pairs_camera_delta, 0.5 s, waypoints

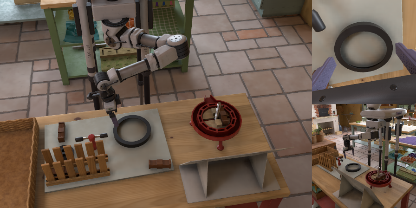R -190 49 1698, 16 65 75, -14 -73 67, 110. Base. Camera 1439, 0 -67 -74

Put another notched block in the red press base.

position x=-206 y=+18 z=+0 rotation rx=+1.2 ry=+6.0 rz=-4.9 | base forward=+0 left=+0 turn_left=+0.0
